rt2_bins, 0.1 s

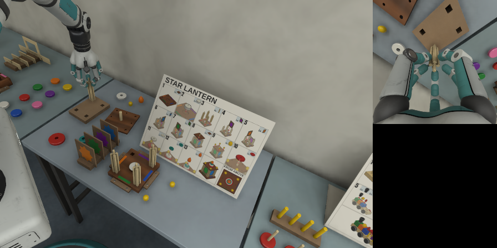R 450 530 120, 0 0 -100, -36 93 0, 33, tips 0 -25 147, 23 -8 147, 14 20 147, -14 20 146, -23 -7 147. Base. Camera 214 -346 755, 50 51 -70, 79 -59 13

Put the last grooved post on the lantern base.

0 128 128 127 128 128 128 235 128 134 125 120 130 123 122 121 123 133 121 123 136 130 123 128 128 128
